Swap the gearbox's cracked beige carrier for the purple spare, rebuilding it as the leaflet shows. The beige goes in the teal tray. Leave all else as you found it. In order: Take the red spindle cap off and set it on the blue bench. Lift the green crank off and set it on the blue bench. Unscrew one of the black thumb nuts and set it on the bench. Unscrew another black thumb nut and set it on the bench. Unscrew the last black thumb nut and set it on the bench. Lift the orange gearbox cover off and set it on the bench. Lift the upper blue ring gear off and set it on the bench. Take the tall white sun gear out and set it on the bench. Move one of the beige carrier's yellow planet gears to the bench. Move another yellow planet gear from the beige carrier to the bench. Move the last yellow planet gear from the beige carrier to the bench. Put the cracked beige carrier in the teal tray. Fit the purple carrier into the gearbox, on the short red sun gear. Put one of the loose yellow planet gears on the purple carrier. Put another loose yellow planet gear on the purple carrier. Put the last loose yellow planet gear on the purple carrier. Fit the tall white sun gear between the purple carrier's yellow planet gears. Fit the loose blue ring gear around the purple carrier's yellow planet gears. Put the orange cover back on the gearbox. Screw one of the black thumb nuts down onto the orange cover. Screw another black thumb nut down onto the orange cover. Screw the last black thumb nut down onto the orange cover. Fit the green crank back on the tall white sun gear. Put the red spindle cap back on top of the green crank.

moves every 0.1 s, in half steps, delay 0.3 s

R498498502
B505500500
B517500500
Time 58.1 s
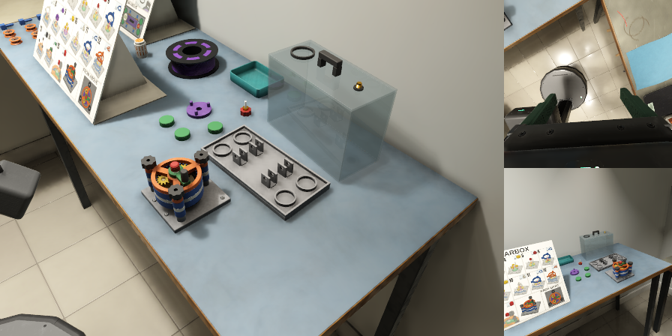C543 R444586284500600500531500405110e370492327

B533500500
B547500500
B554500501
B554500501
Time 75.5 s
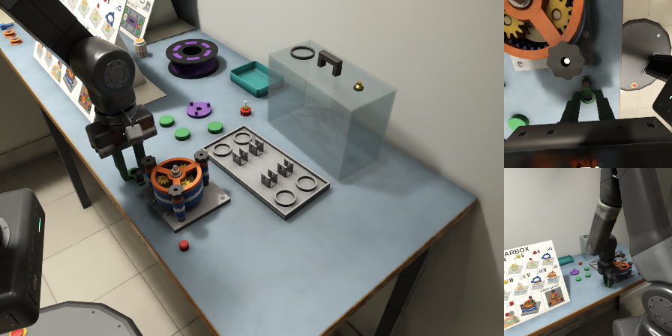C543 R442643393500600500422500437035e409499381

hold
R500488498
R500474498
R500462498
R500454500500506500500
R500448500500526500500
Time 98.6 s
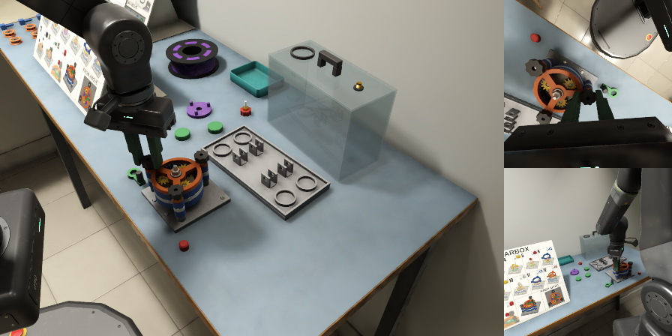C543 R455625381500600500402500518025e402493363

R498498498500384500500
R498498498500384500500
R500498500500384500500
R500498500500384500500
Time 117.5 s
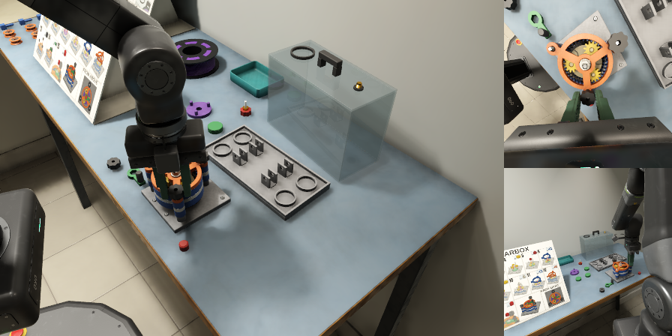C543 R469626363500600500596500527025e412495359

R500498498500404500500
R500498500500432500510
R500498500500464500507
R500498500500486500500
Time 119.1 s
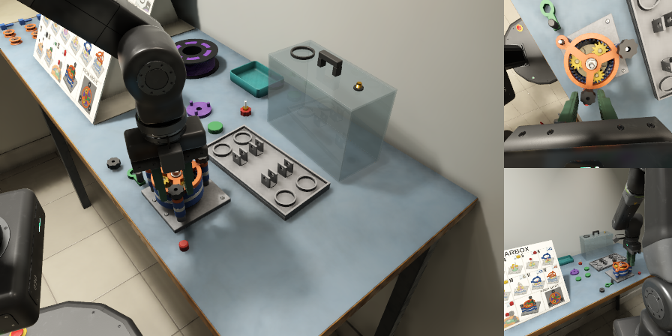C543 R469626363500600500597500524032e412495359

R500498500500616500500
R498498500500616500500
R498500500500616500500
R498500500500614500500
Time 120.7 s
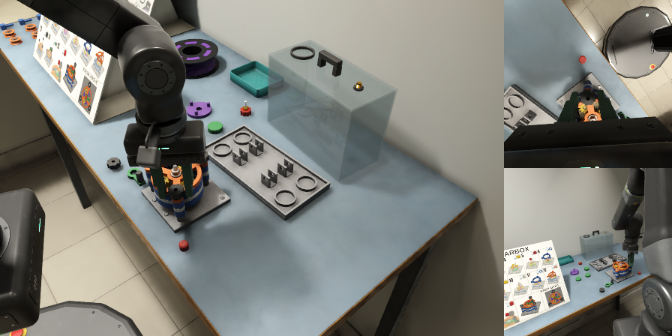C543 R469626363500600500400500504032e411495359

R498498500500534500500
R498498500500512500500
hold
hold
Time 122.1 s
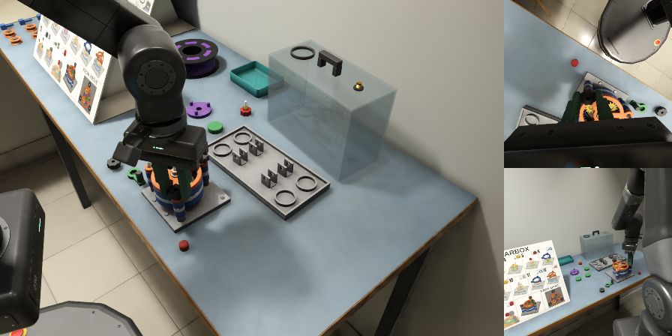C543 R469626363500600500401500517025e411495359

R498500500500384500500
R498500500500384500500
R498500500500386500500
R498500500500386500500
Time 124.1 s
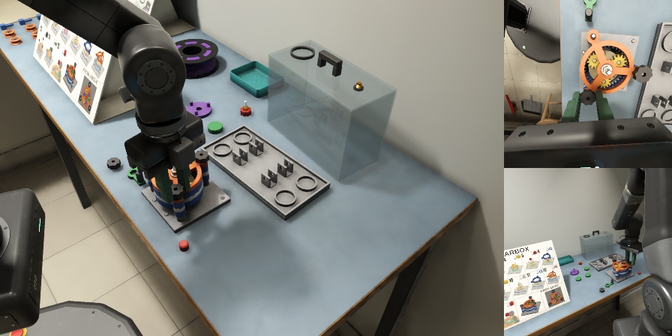C543 R469625363500600500558500581025e411495359

R498500500500488500500
hold
R500500500500506500500
R500500500500528500500
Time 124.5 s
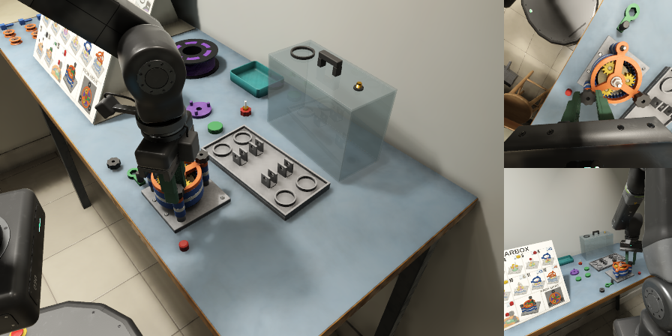C543 R469625363500600500520500598029e411495359

R500498500500558500500
R498498500500586500500
R498498498500604500500
R498500498500612500500
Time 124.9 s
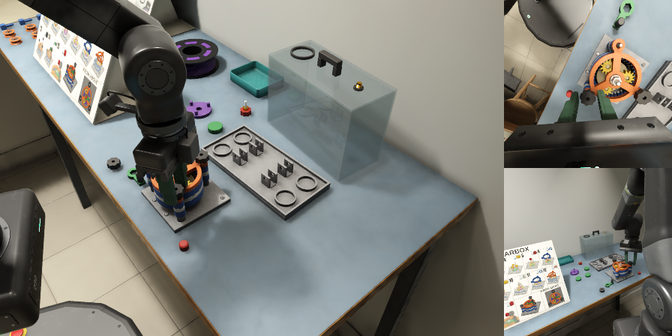C543 R469626363500600500534500594032e412495359

R500500500498616500500
R500500500498616500500
R498500500500616500500
R498500500500616500500
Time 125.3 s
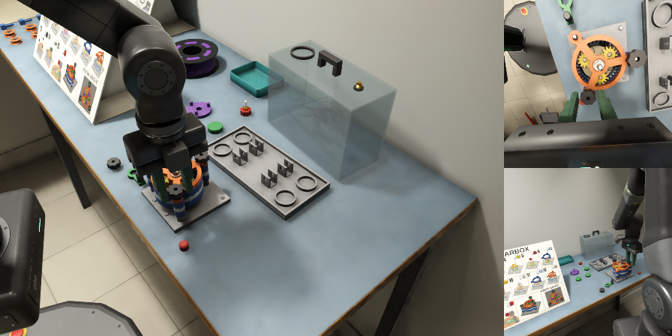C543 R469626362500600500590500544032e411495359

R498498500500614500500
R500498500500614500500
R498498500500616500500
R498500500500616500500
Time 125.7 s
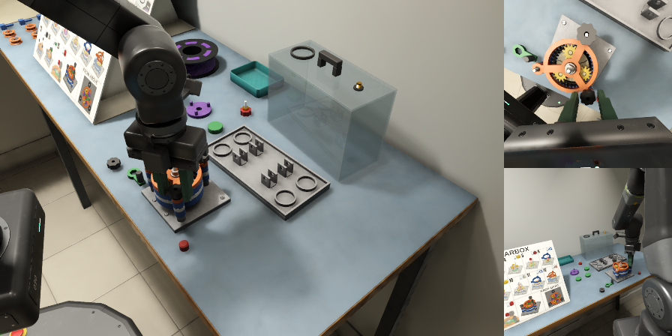C543 R469626363500600500592500461032e412495359

R498500500500614500500
R500500500500614500500
R500500500500616500500
R498498500500616500500
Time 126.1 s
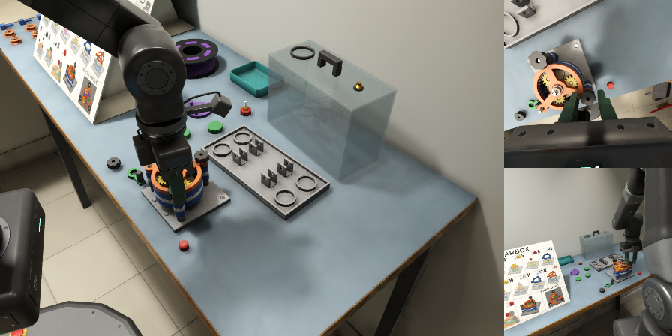C543 R469626363500600500531500405032e411495359

R498498500500616500500
R498500500500614500500
R498500500500614500500
R498500500500616500500
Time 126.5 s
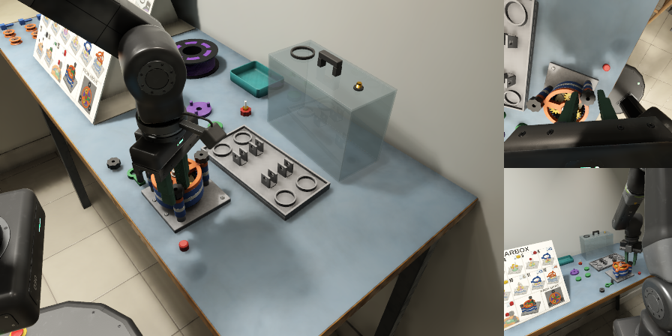C543 R469625363500600500449500414032e412495359

R500498500500616500500
R500498500500616500500
R498500500500612500500
R498500500500590500500
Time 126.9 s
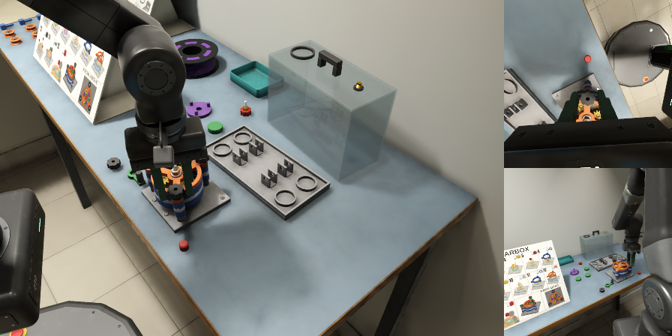C543 R469626363500600500402500482032e412495359

R498498500498566500468
R500498500498536500500
hold
hold
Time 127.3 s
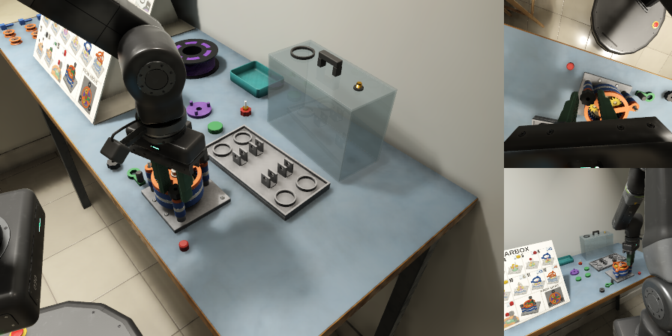C543 R469626363500600500415500553032e412495359

hold
hold
hold
hold
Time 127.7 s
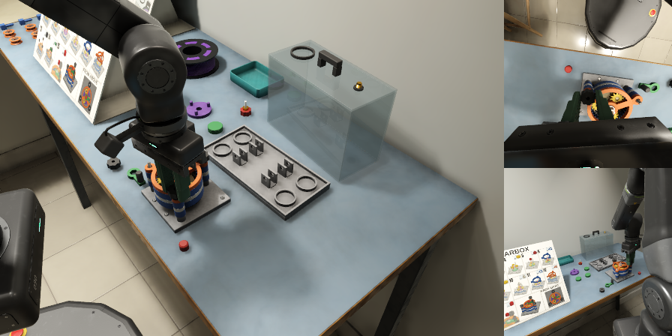C543 R469626363500600500421500561025e412495359

R498500500500472500500
R498500500502440500500
R498500500502414500500
R498500500500396500500
R498500498500386500500
R498500498500384500500
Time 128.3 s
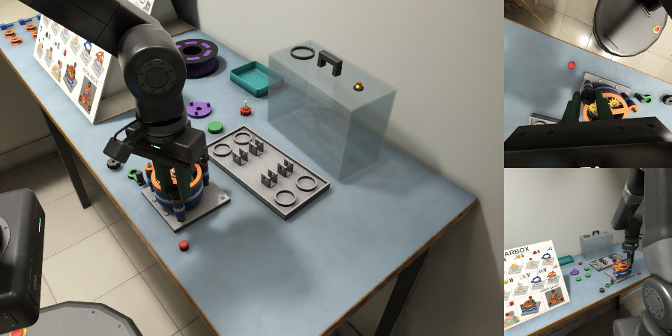C543 R469626363500600500407500536025e411495359

R498500498500384500500
R498500500500386500500
R498500500500386500500
R498500500500384500500
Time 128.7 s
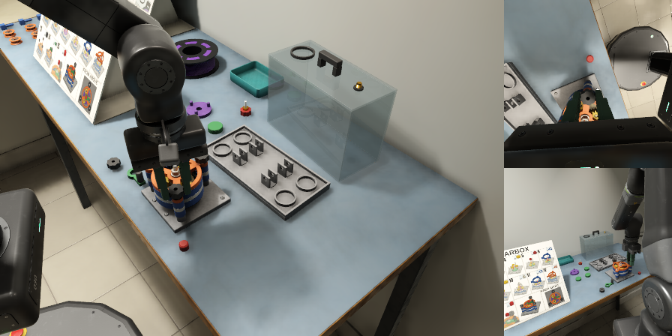C543 R469625363500600500411500455025e411495359

R500500500500384500500
R500500500500384500500
R500500500500384500500
R500500500500384500500
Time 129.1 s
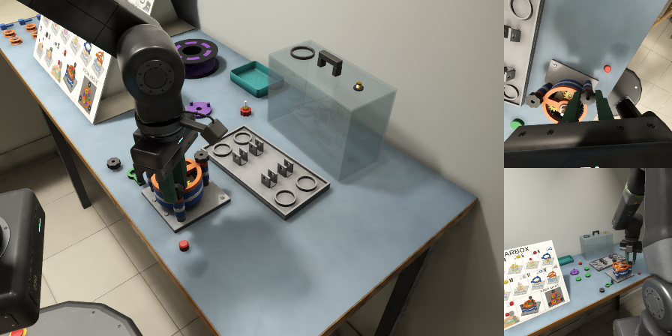C543 R469625363500600500475500403025e411495359

R500500500500386500500
R500500500498386500500
R500500500498384500500
R498500500500384500500
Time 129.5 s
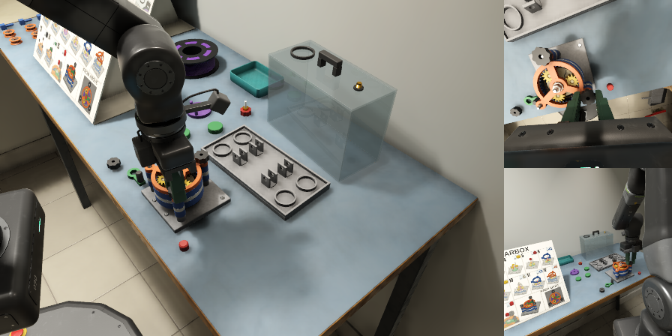C543 R469625363500600501557500418025e411495359

R498500500500384500500
R498500500500384500500
R498500500500384500500
R498500500500384500500
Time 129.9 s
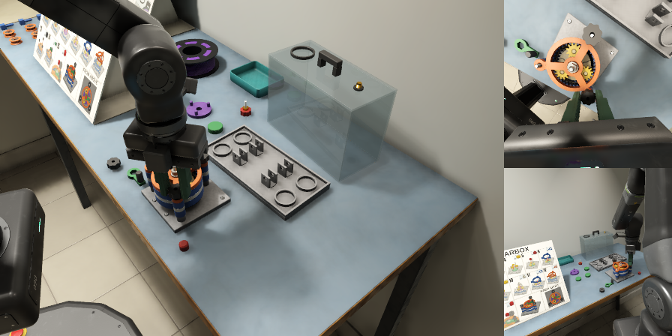C543 R469625363500600500599500489025e411495359

R498500500500386500500
R498500500500390500500
R498500500500408500500
R498500500500432500510
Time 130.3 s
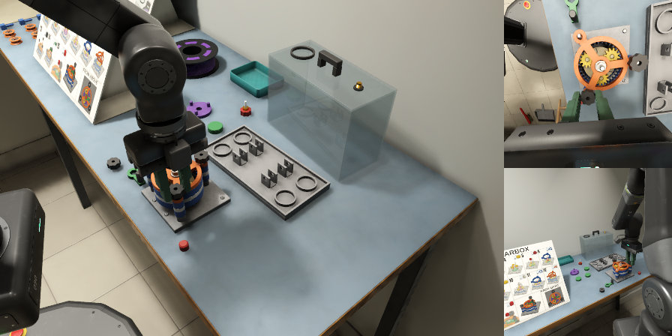C543 R469625363500600500573500568025e411495359

R498500500500464500507
hold
hold
R500498500500504500500
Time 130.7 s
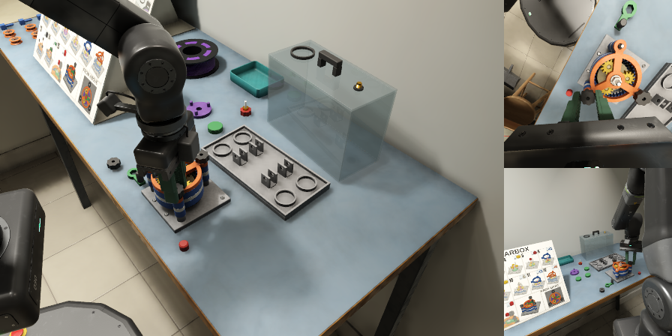C543 R469625363500600500522501598027e411495359

R500498500500528500500
R498500500500558498500
R498500500500586498500
R498498500500604500500
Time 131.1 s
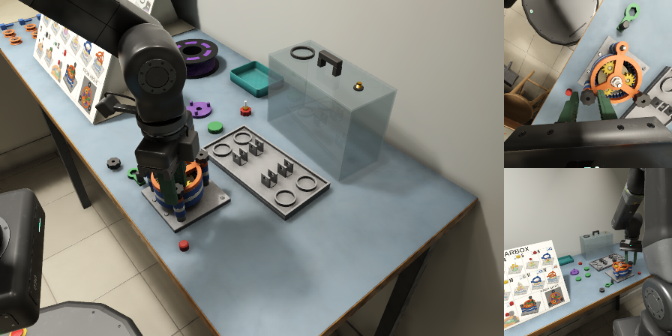C543 R469625363500600500523501597032e411495359

R500498500500614500500
R500500500500616500500
R498500500500616500500
R498500500500614500500
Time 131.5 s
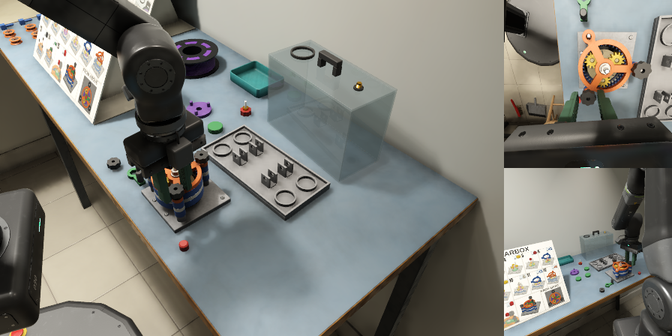C543 R469625363500600500578500562032e411495359

R498498500500614500500
R500498500500616500500
R500500498500616500500
R498500500500616500500
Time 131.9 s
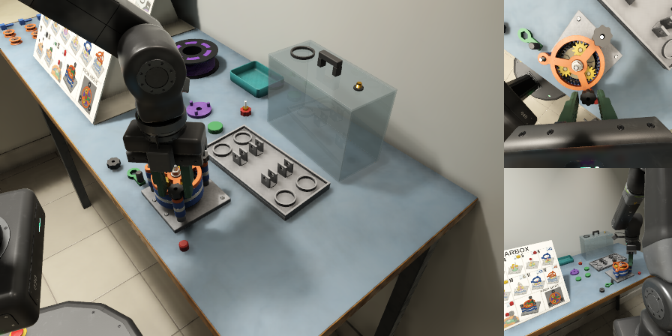C543 R469625363500600500598500482032e411495359

R498500500500614500500
R498498500500614500500
R498500500500616500500
R498500500500616500500
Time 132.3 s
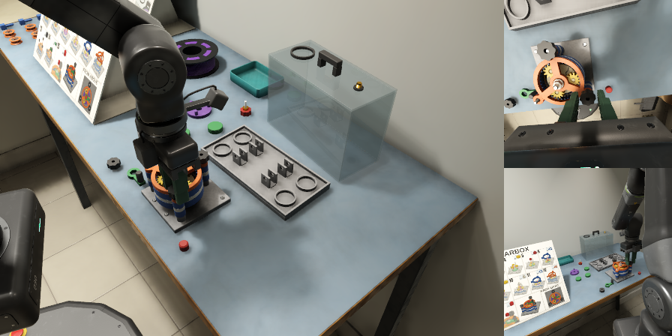C543 R469625363500600500550500414032e411495359

R498500500500614500500
R500498500500614500500
R500498500500616500500
R498498500500616500500
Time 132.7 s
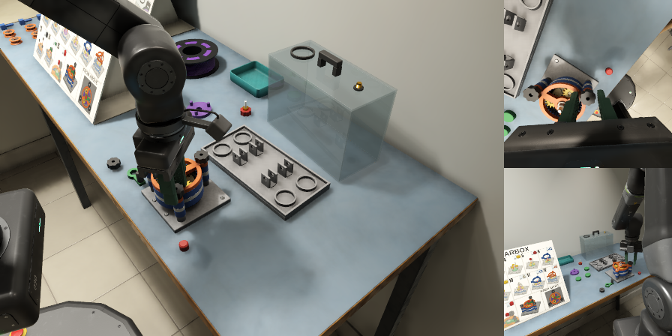C543 R469625363500600500468500405032e411495359

R498500500500616500500
R498500500500616500500
R500500500500614500500
R498498500498610500500
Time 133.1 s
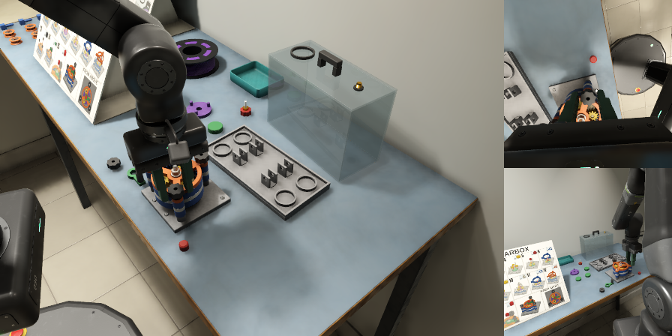C543 R469625363500600500408500462032e411495359

R498498500498592500500
R498500500500566498468
R500500500500536498500
hold
